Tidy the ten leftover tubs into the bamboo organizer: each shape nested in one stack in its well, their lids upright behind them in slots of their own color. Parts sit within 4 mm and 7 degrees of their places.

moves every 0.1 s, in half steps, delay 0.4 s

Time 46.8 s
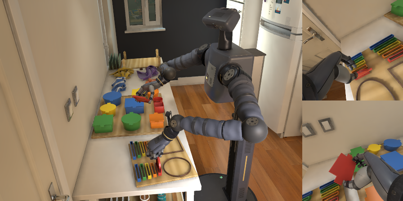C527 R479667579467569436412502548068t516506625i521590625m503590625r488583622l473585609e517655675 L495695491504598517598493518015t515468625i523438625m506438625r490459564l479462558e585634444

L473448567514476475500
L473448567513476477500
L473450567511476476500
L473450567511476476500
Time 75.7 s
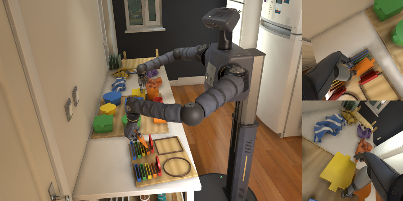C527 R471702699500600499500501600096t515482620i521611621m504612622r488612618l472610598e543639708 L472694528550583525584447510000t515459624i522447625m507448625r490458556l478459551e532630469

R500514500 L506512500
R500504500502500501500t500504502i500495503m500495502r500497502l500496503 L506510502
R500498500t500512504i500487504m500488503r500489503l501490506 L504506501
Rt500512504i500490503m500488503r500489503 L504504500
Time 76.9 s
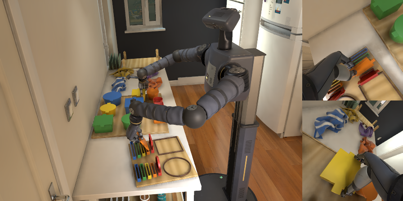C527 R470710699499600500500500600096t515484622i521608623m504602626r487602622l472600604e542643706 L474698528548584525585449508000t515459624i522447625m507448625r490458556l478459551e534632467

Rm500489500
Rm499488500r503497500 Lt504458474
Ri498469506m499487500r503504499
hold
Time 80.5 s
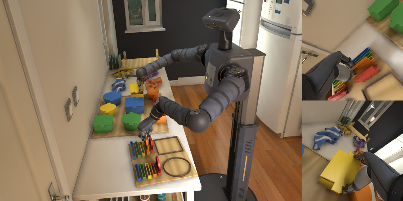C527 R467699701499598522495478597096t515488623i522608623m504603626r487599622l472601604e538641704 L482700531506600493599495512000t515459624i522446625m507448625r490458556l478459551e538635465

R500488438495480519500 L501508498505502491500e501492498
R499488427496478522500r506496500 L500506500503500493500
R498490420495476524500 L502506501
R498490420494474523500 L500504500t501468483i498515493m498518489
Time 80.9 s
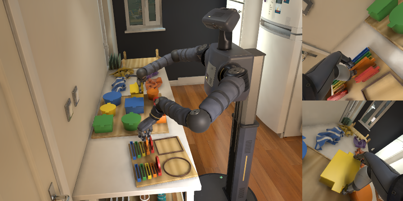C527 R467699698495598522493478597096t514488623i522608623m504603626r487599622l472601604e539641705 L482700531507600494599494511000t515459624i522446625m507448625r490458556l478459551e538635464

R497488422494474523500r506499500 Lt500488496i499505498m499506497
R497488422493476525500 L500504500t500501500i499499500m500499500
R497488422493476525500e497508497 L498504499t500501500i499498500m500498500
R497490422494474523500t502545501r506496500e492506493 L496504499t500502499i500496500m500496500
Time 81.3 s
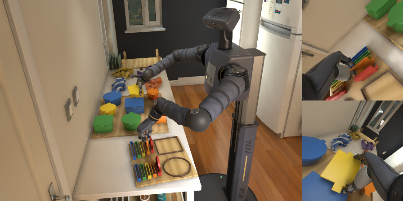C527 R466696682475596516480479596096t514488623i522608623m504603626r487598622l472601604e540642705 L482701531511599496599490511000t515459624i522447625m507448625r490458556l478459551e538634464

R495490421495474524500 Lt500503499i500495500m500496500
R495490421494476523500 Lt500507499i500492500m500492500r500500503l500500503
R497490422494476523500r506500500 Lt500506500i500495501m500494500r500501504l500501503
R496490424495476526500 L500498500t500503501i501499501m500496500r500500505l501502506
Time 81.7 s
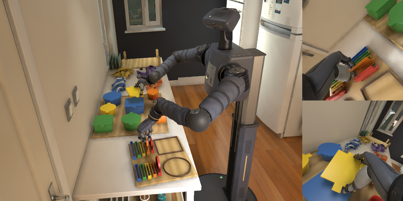C527 R465693665456590505466479591096t514488623i522608623m504603626r487599622l472601604e540644705 L482702531511599496599489511001t515462625i523445625m506446625r490458556l478459551e538634465

R496490424493474525500e489518483 L500494500r500500504
R496490424494474523500t501544501r506495501e487518482 L498490499r500500503l500500503
R496490426494476523500m498485501r506493501e486520480 L500482500m500501500l500500502
R496492430494478521500e488520481 L500472500r500500502l500500502
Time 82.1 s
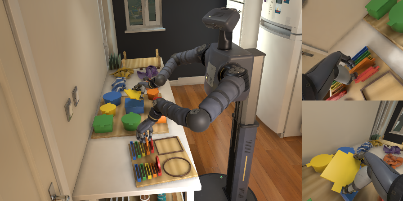C527 R463690647442581492453475585096t514489623i522608623m504603626r487599622l472601604e538648702 L482702531511599496599489511014t515468624i523438625m506439625r490458559l478459554e538634465

R496494447496482518500 L499456502
R498496465498488512500i496469505r506496500 L497446507503498497500t500503500i500496500m500497500r500500502
R500498483498494506500 L482448532511494489500t500508500i500491500m500491500r500501501
L466456556517488483500
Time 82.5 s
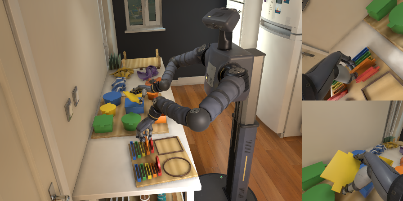C527 R462688630431569476443470576096t514488623i522608623m504604626r487598622l472601604e535652698 L482699531511599496599489511013t515467625i524440626m506439625r490458563l478460558e538633464

Rt501544501r506497500 L458466568522486481500r500501501e451488550
R499500502 L456472571525486477500
L459474570525486477500
L459474570523484479500
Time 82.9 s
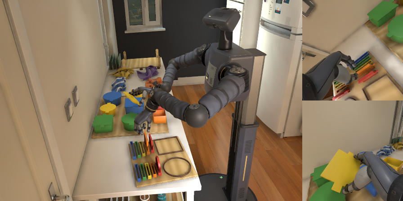C527 R462687623428563470440466572096t514489623i521607624m504604626r487598622l472601604e534655695 L479688535516599502598484513023t515472625i524434626m506434625r490459565l479461559e536629465

L459474570523484479500
L459474570525484479500
L459476570525484479500
L459476570525486479500
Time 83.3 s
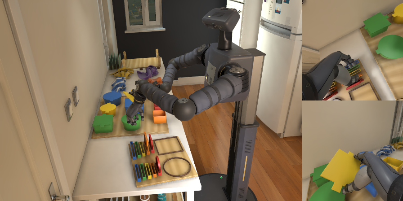C527 R462687623429563470440467573096t514489623i521608623m504604626r487599622l472601604e534655695 L470682552531592522592465519030t515475625i524431626m506431625r490459566l479460559e526628477

L459476570525486479500
L461478571525484479500e475494574
R500500500 L461478571523484479500e479492580
L463478570523484479500
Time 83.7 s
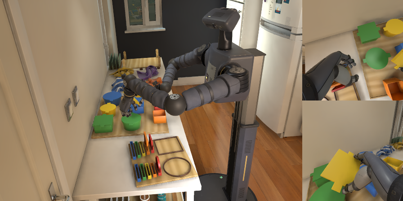C527 R462687623429563470440467573096t514489623i521608623m504604626r487599622l472601604e534655695 L462676568542580542582446521030t515475625i524431626m506430625r490459566l479460559e518630491

L478492571520486482500
L494508568515490488500
Rt500543501m499484500r507496500 L510516555508494495500
L517520534
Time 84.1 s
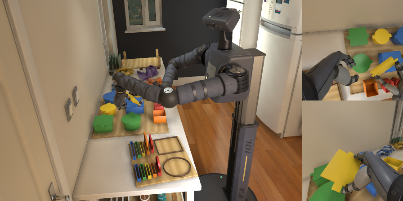C527 R461687623429563470440467573096t515489623i521608623m504604626r487599622l472601604e534655695 L453670584548563560569430518030t515475625i524431626m506430625r490459566l479460559e512629508

L512512515
hold
Rr506498500
hold
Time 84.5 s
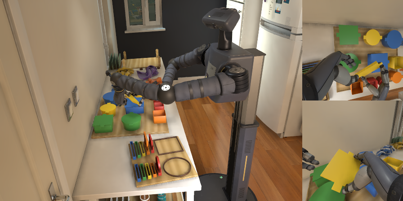C527 R461687623429563470440467573096t514489623i521608623m504604626r487599622l472601604e534655695 L453671598549553569562423515030t515475625i524431626m506430625r490459566l479460559e511631521

L502502501
Rt500542502m498484501r507496501 L509508510
L515514518
Rr507494501 L517516523
Rr506493500 L517516523
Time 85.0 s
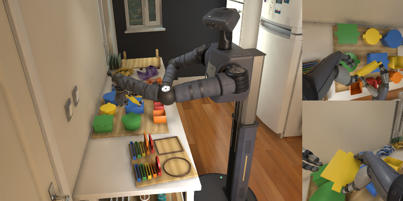C527 R461687623429563470440467573096t514489623i521608623m504604626r487599622l472601604e534655695 L453672599549554569562423516030t515475625i524431626m506430625r490459566l479460559e511633521

L516516521
L513514516
Rr506500500 L507506509
Rr506501500
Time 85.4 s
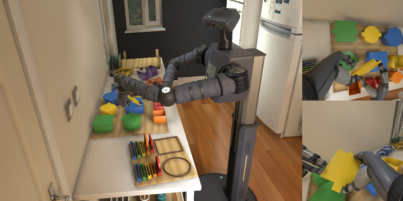C527 R461687623429563470440467573096t514488623i521607624m504603626r487599622l472601604e534655695 L456675603549554569562423516030t515475625i524431626m506430625r490459566l479460559e511635522

Rt500543502r506499500
Rr506492501 Lt500494500i500505500m500504500
Lt500493500i500506500m500505500
Li500506500m500505500
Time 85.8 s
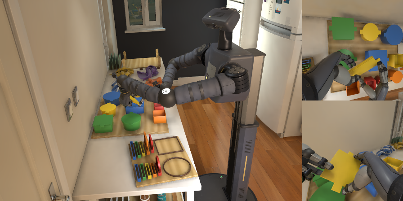C527 R461687623429563470440467573096t514488623i521607624m504603626r487599622l472601604e534655695 L459678606549554569562423516030t515475625i524431626m506430625r490459566l479460559e512637523

Rr506495500 Lt500495500i500507500m500505500
Lt500495500i500506500m500505500
Lt500495500i500507500m500505500
Rt501542502r506497500 Lt500494500i500507500m500505500
Lt500494500i500507500m500505500
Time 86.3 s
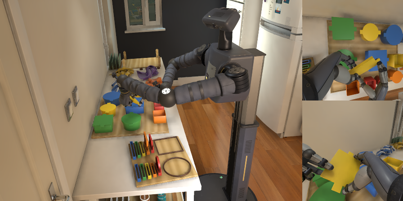C527 R461687623429563470440467573096t514488623i521607624m504603626r487597623l472601604e534655695 L459678606549554569562423516019t515469625i524436626m506435625r490459566l479460559e512636523

Lt499494500i500506500m500505500
Lt500499499i499503499m500506500
Lm500506500
Lt502479492i497512496m499507496r500500499l500500499
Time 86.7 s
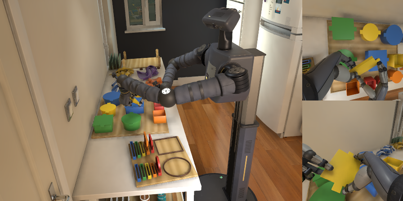C527 R461687623429563470440467573096t514488623i521607624m504603626r487598622l472601604e534655695 L459678606549554569562423516006t516464625i524444626m506441626r490459566l479460559e512636523

Lt504461482i496517493m499512492r500500497l500500498
Lt507451471i494522489m498516488
Li494523488r500500497l501499497
Lt507454472i496524488r500500497
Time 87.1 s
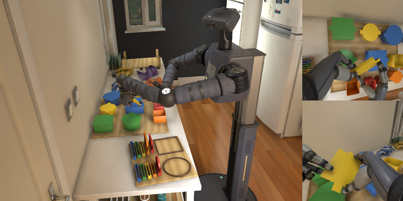C527 R461687623428563470440467572096t514488623i521607624m504603626r487598622l472601604e534655695 L458678606549554569562423516002t515465625i524448626m506448626r490459566l479460559e512636523

Li494523488m497517489l501499498
Lr500500497l500500498
hold
Lr500500497l500500498
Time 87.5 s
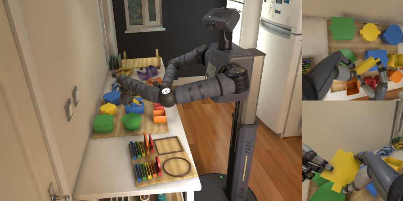C527 R461687623428563470440467572096t514488623i521607624m504603626r487598622l472601604e534655695 L459678606549553569562423515000t515461625i523449626m507449624r490459563l479460557e512636523

Rt502542502m497484501
Lr499499498l500499498
hold
hold
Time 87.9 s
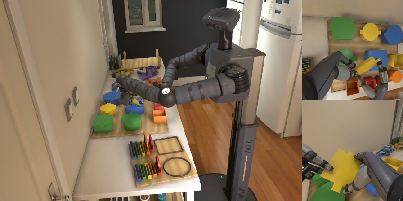C527 R461687623428563470440466573096t514488623i521607624m504603626r487598622l472601604e534655695 L459678606549553569562423516000t516461625i524449626m507449624r490459559l479460554e512636523

Rt500521504i498485504m499492501r502498500 Li493522489r500499499l500499499
Rt499500500i500499500m501500500r500501500
Rt500499500i500501499m500502500r500502500l500501499
Rt500499499i500503498m500503498r501504500l500502499
Rt500498500i499504498m499504498r501504500l500504498
Rt500494498i500508495m499508495r501511497l500510494
Rt500492496i500507495m500512493r500515494
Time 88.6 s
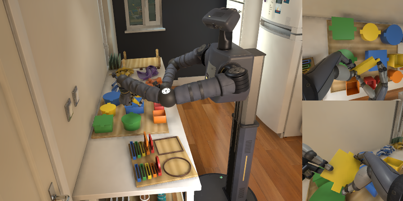C527 R461687623428563470440466573096t515487622i521607624m504603626r486598622l472601604e534655695 L459678606549554569562423516000t515461625i524449626m507449624r490458557l478458551e512636523

Ri500503498m500509495r500512495
Ri500500501m500502499r500506497l500504497
Rt500500499m500498501
hold
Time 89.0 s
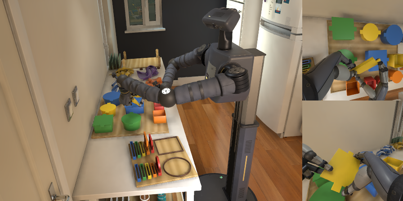C527 R461687623429563470440467573096t515484621i521612621m504609624r487604622l472604602e534655695 L459678606549554569562423516000t515460625i524449626m507448624r490458556l478458551e512636523

Ri500499500
hold
hold
R509492503
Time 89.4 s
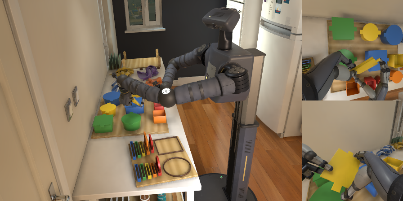C527 R461687623429563470440467573096t515478618i521615619m504616620r487615617l472611598e534655695 L459678606549554569562423516000t515460625i524449626m507448624r490458556l478458551e512636523

R526478512
R540472530501500496500t500504503i500495503m500496503r500494503l500493505 L493504489
R545480551507498488500 L478508473497502501500
R540494570511496481500i500495503m500495503r500495503 L475508446492506504500
R531510584514496475500t500506503i500495503m500495503r500496502e559426560 L491504420488512508500e500486449
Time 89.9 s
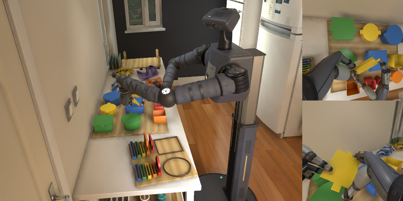C527 R463686624429563470440467573096t515479618i521614619m504615620r487615617l472612597e534655696 L458678606549554569562423516000t515460625i524449626m507448624r490458556l478458551e512636523

R526518591513496471500t500512503i500495502m500497501 L505502400484516509500
R527518589516496470500t500504501i500498501m500497501r500498501 L510500393483516511500
R529518590516494470500 L510498393483516511500
R527518593516494470500t500496500i500501500 L511500395484518509500
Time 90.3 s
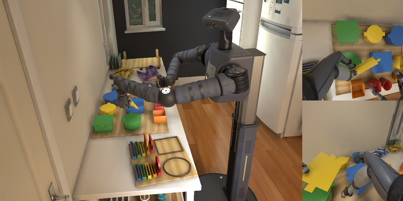C527 R472683636436572472435469570096t515482621i521609622m504610623r487610620l472605602e543647705 L455679598550557565564425516000t515460625i524449626m507448624r490458556l478458551e512636522

R525520595516496470500 L511500397482518508500
R525520593516496470500 L510500399482518508500e522484436
R524520590516496470500 L511500397484516509500e524482434
R524520590516496470500 L511502397484516509500e527488438
